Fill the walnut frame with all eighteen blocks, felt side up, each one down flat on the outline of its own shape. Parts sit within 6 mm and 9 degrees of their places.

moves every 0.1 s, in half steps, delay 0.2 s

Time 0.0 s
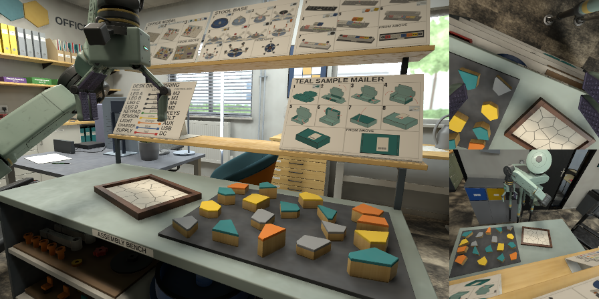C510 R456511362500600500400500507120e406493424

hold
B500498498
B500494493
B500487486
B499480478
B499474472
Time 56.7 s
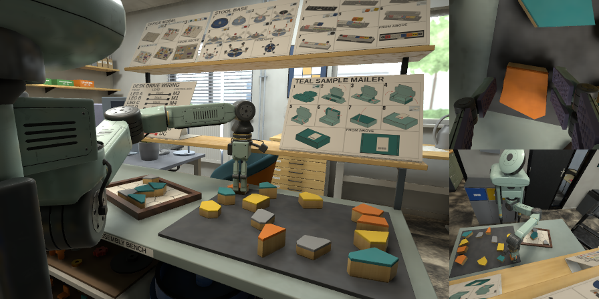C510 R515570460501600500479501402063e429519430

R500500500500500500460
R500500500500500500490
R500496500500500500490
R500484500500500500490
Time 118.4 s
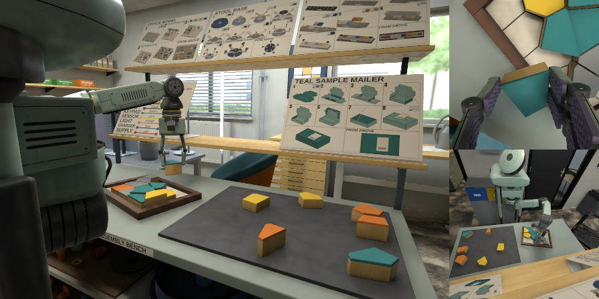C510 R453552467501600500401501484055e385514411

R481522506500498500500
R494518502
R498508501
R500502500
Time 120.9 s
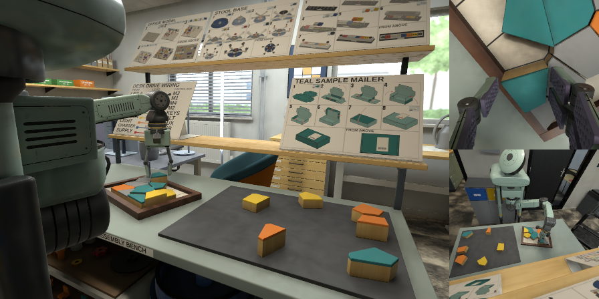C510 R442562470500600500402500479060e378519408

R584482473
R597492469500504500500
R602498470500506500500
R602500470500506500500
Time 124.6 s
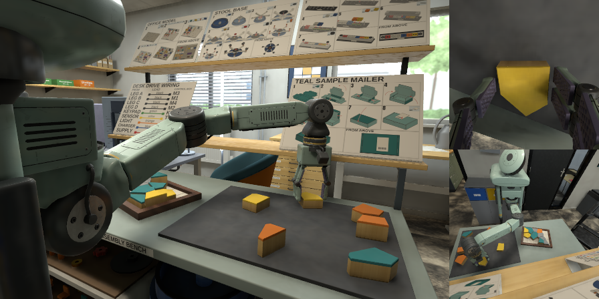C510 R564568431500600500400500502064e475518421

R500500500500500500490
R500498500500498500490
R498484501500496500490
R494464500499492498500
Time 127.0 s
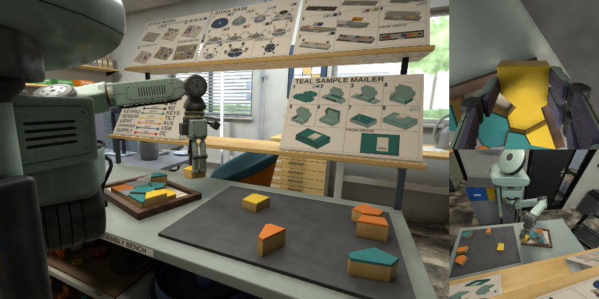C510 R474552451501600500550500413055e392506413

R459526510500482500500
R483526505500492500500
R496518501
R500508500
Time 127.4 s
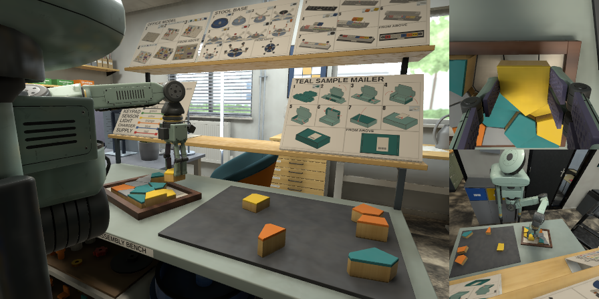C510 R458556454501600500572500430055e382507406

hold
hold
hold
R502504499
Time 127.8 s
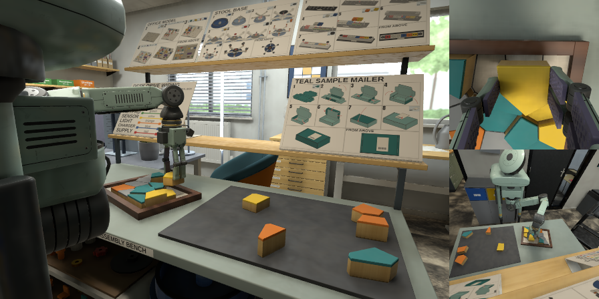C510 R457559454500600500572500431055e382508406

R502512499
R500522500
R500530500
R500532500
R500528500
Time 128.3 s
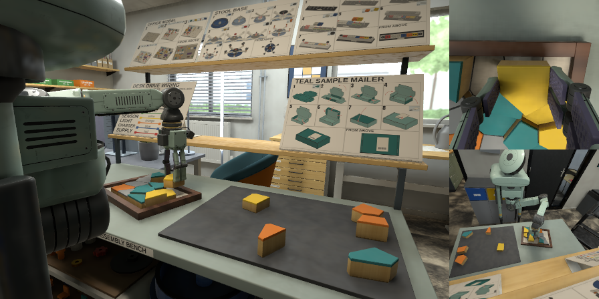C510 R458561454500600500572500431055e381509406

R500518500
R500510500
hold
hold
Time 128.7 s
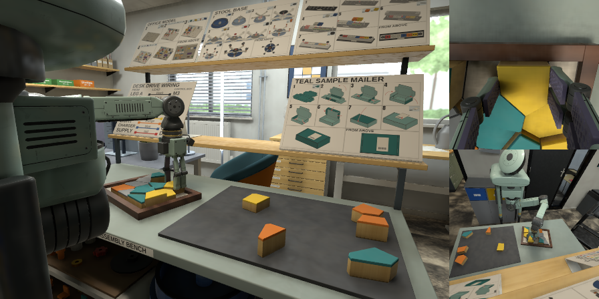C510 R458567454500600500572500431055e381512407

R500504500501500502510
R500504500501500502505
R500500500500500500500
hold
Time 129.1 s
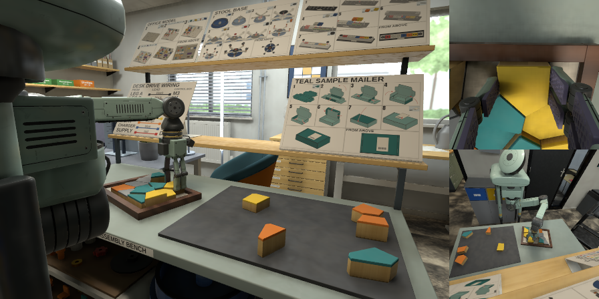C510 R458568454500600500572501431060e381512407

R500490500
R500476500
R509460495500502500500
R525448486500504500500e516496512
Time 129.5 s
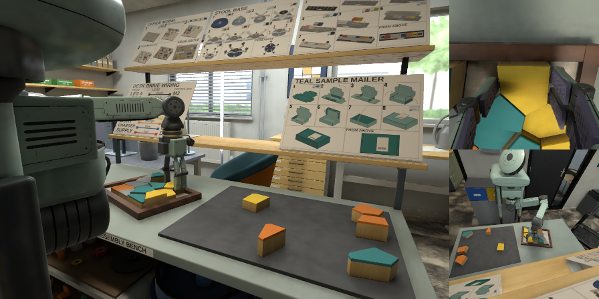C510 R458566454500600500572500431061e381511407

R551450474500506500491e529506527
R576466461500510500500
R593484454498516501500
R600492449500522500500
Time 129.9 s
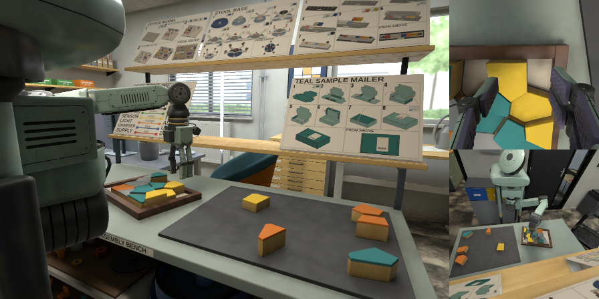C510 R465556450500600500570500429059e384510409

R598498450500526500500
R599500448500530500500
R600502449500530500500
R598500452499528498500e581504532
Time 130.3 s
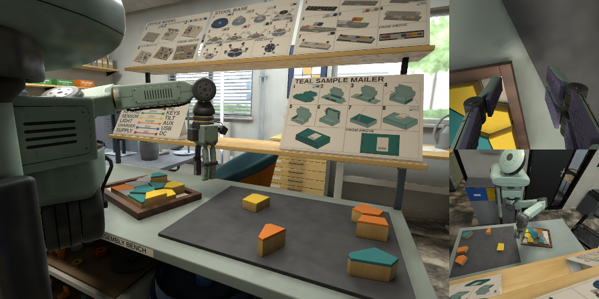C510 R486555440499600500557501418052e398507417

R600498449499528498500e589526540
R598500450499528498500e594528535
R596502451499530498500
R598500450500530500500
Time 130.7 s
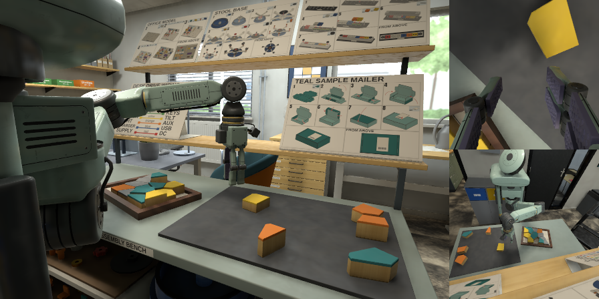C510 R508555429500600500538500407052e416508424

R596500451500528500500
R596500451499528498500
R598500450499530498500
R600500449499530498500
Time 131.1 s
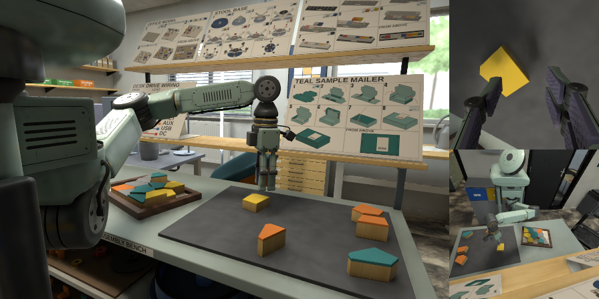C510 R529555418499600500517500401052e438509427

R598500450501528498500
R598500450501528498500
R598500450500528500500
R596502452500528500500
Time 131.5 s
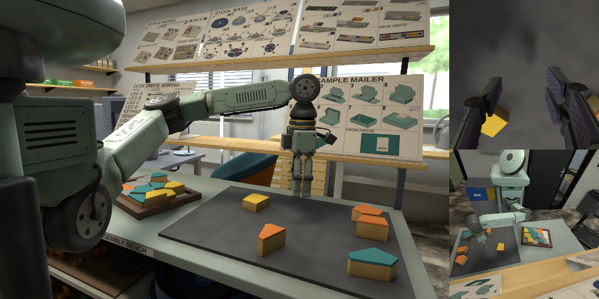C510 R550555407500600500495500400052e460510424

R598502452501528498500
R596502452501524498500
R591504454501518498500
R576510461499512498500
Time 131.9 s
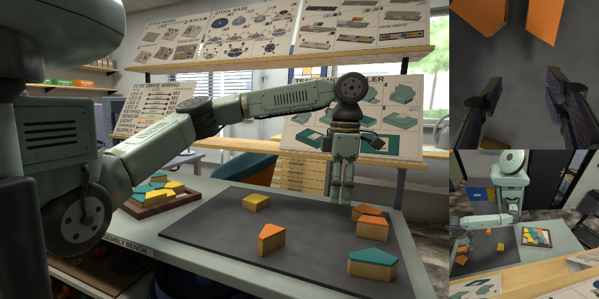C510 R571555396499600500474500403052e482512414

R555516475499508498500
R530522489e521506481
R513518496
R502508499501500498500
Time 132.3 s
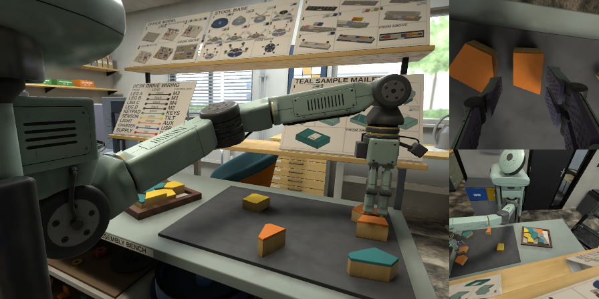C510 R586558388499600500466499406052e498515402

R500502500
hold
hold
R495502497500504500500
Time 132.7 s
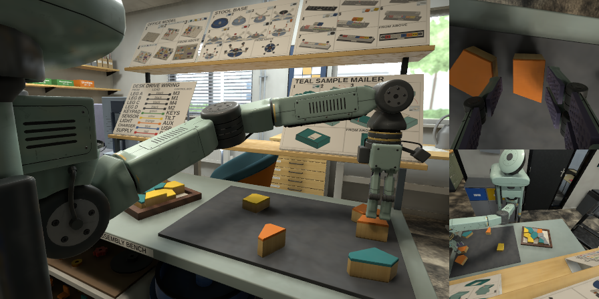C510 R587559388500600500466500406052e499515402

R491506492500506500500
R494514493
R498522499
R501522502
R500518500
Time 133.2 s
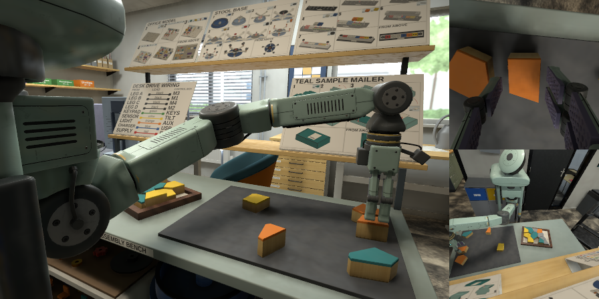C510 R585561387500600500463500407052e498515403

R499512498
R500508500
hold
hold
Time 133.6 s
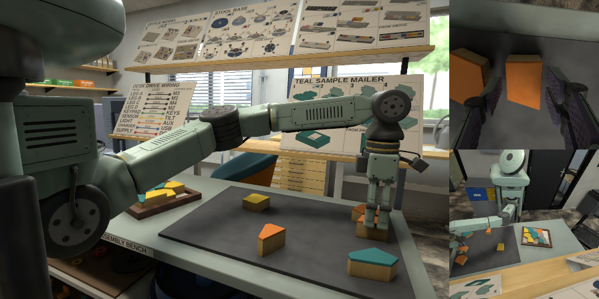C510 R585565387500600500463500407052e498517404

R500500500500500500460
R500500500500500500460
R500500500500500500460
R500500500500500500460
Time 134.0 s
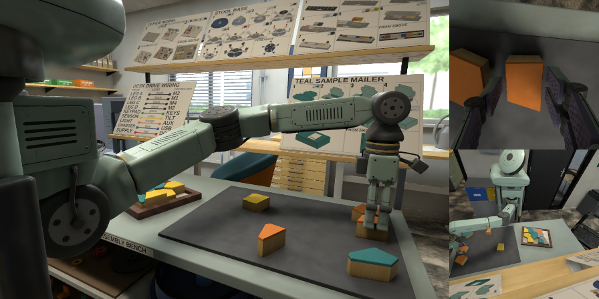C510 R585565387500600500463500407049e498517404

R500500500500500500460
hold
hold
hold
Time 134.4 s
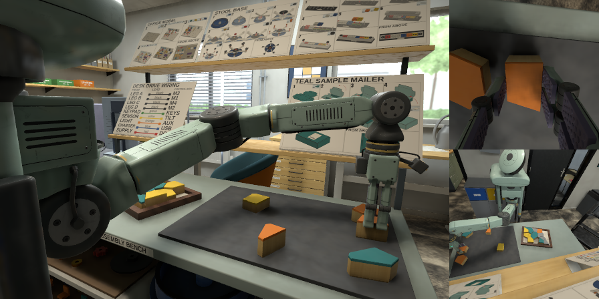C510 R585565387500600500463500407040e498517404

R500482500
R498462501
R492444502
R479438508500498500500
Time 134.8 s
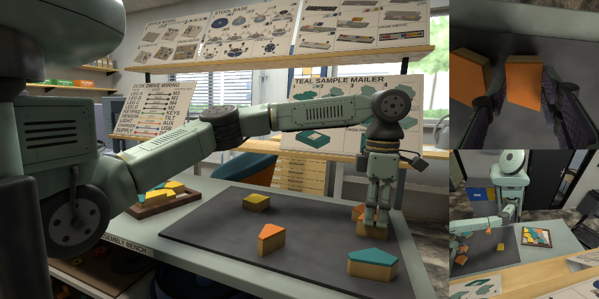C510 R585563387500600500463500407040e498517404

R449448526500492500500
R422464540500486500500
R404480548498480501500
R400492549499476502500
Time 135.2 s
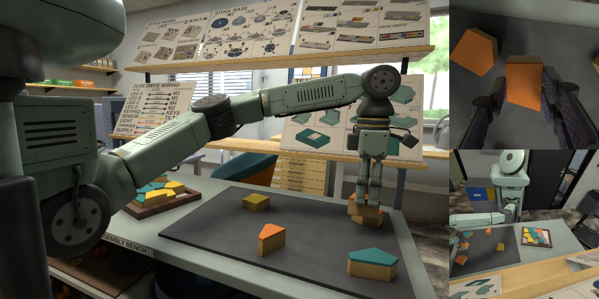C510 R578551391501600501467501406040e493511405

R396500550499470502500
R396500550499468502500
R394500550499466502500
R398500549499468502500
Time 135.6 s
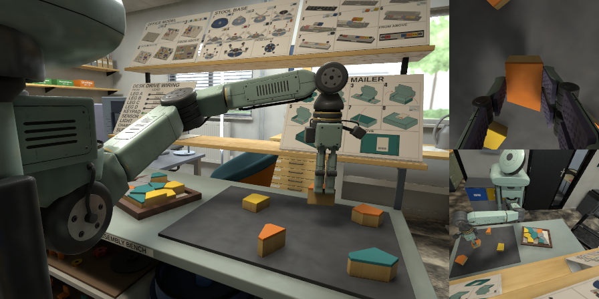C510 R556550401501600500486500401040e472507418

R394500550500466500500
R396502550500466500500
R400502549499468502500e403524518
R398500551499468502500e406532515
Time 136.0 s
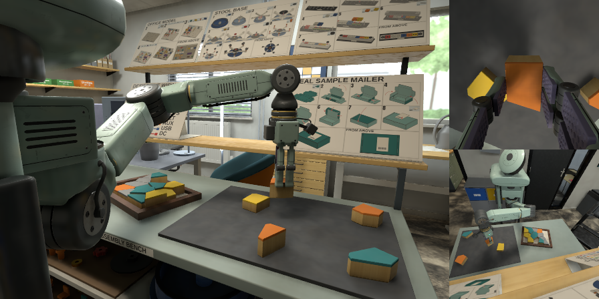C510 R534550412501600501510501401040e448505424

R396502552499468502500e401520503
R396500550501468502500
R397500547501468502500
R396500550498466501500
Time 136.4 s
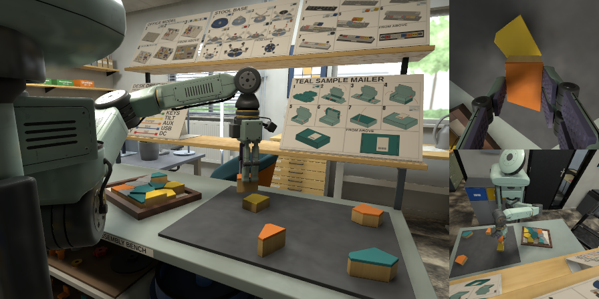C510 R512550423501600500533500406040e427509426

R398500549498466501500
R398500549501468502500
R400502549501470502500e419496459
R402504548500472500500e425498458
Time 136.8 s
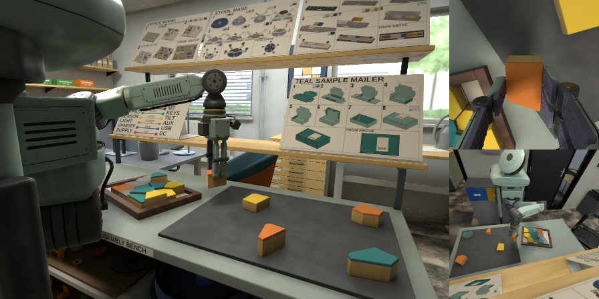C510 R490550433501600500555500417040e405510421

R411510543500478500500
R429518536501484502500
R457524523501490502500
R480522510
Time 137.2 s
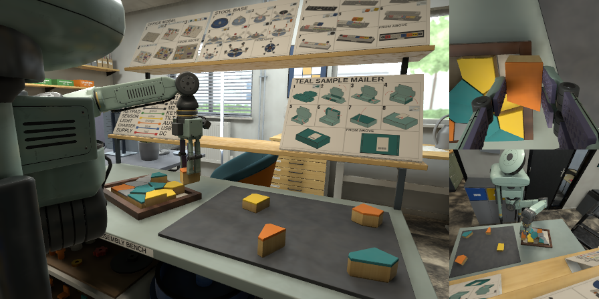C510 R470551443501600500570499428040e389511413

R493516504
R498508501
hold
hold
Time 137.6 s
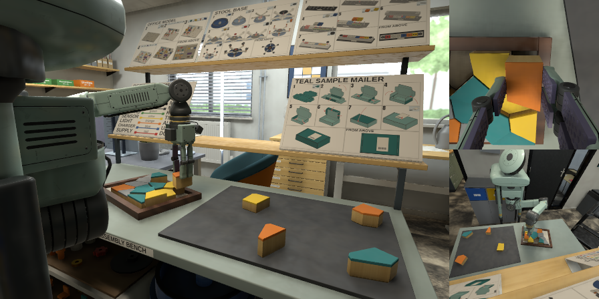C510 R466555445500600500572500430040e384514411

hold
R502504499500498500500
R502512499
R500522500
R500530500
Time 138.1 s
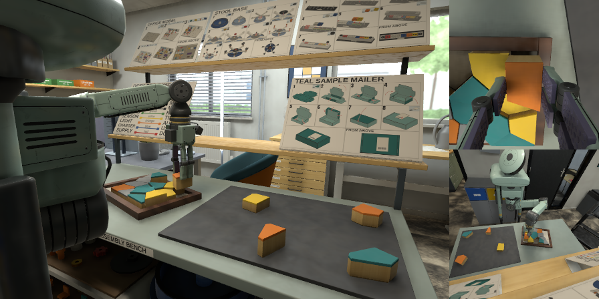C510 R466556445500600500572500431040e384514411

R500532500
R500526500
R500518500
R500510500
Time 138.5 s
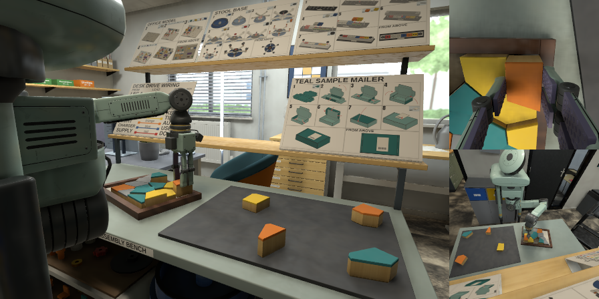C510 R466562445500600500572500431040e383517412

hold
hold
R500502500500500500510
R500502500500500500505
hold
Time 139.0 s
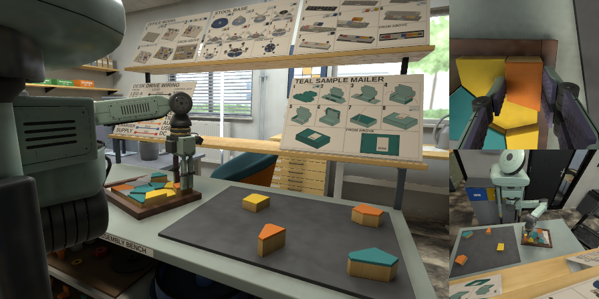C510 R466564445500600500572500431040e383518412

hold
R500496500
R500484500
R504470499
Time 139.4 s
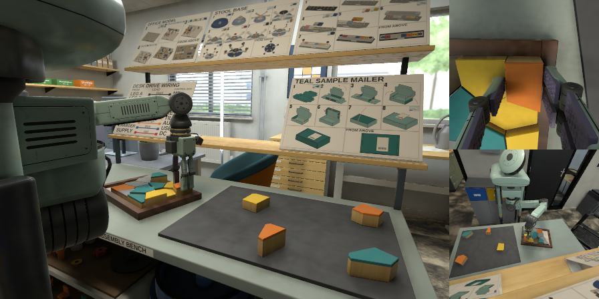C510 R466565445500600500572500431045e383518412

R522464491
R545466484500500500520
R574476474
R591488469500498500500
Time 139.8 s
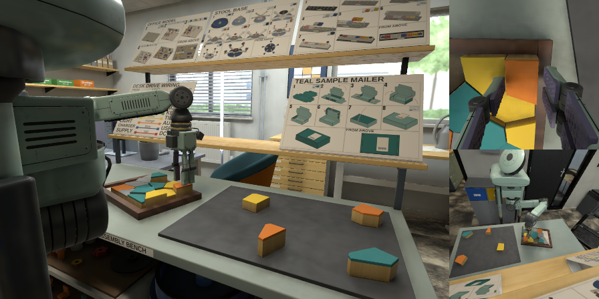C510 R468559444500600500572500431045e385515412

R600494464
R600498466
R600500464
R602502463500498500500e590494529
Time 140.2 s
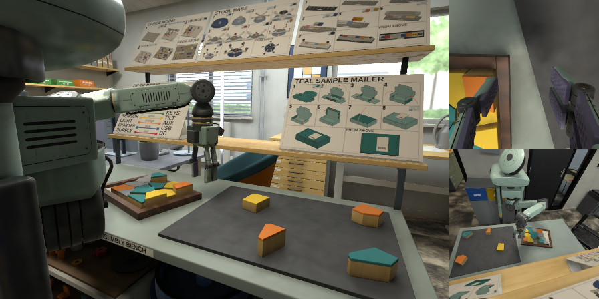C510 R486556438500600500573500432065e399510418

R599504466e592520535
R595508468e590524529
R579518472
R564524477499498498500
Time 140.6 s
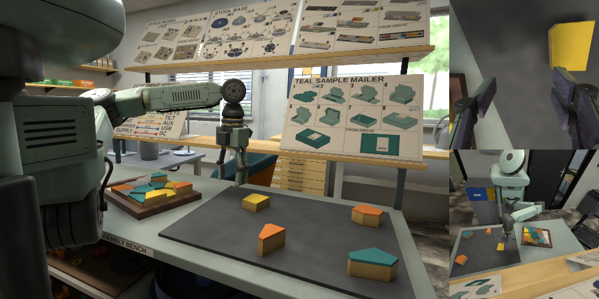C510 R508556430499600500574501432065e419509425

R536526487
R513526496
R502516499
hold
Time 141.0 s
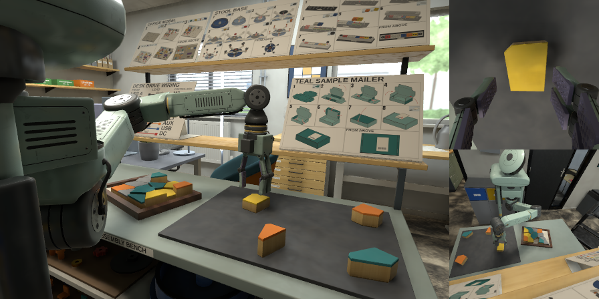C510 R521561425499600500574500433065e432511428

hold
hold
R500510500500502500500
R502520499
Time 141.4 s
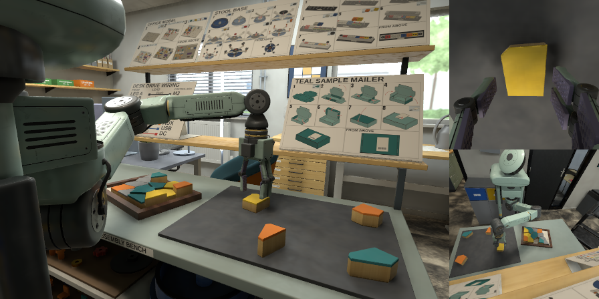C510 R521563425500600500574500433065e432512428

R502524499
R500520500
R500516500
R500510500500500500460
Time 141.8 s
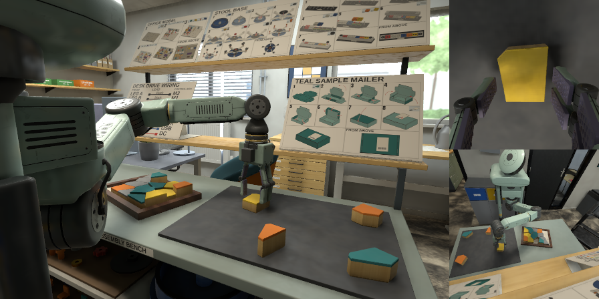C510 R522567425500600500574500432065e432513429

R500504500500500500460
R500500500502500499460
R500500500502500499460
R500500500500500500490
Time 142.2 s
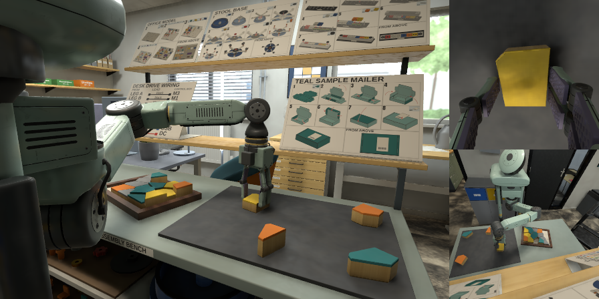C510 R522568425500600500574500433054e432515429

R500500500500500500490
R500498500500500500490
R498484501500502500500
R494464502500506500500
